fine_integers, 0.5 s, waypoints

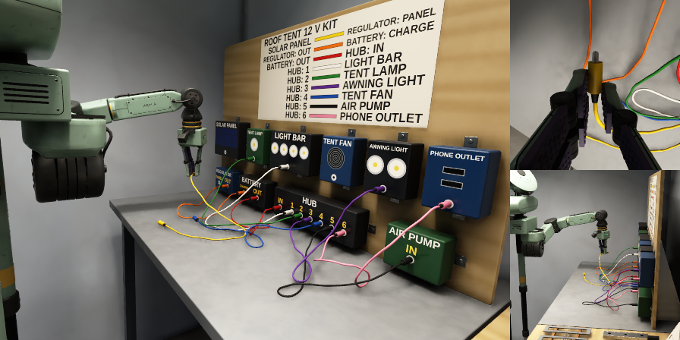R 623 307 160, 9 7 -99, 65 -76 0, 12. Base. Camera 171 -673 350, 58 80 -16, 81 -58 5
62341,30694,16012,-29045,-10819,-1708,1163,0,0,0

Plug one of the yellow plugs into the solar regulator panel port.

65984,31715,16943,-30418,-6625,-1910,0,-11,-18,-1
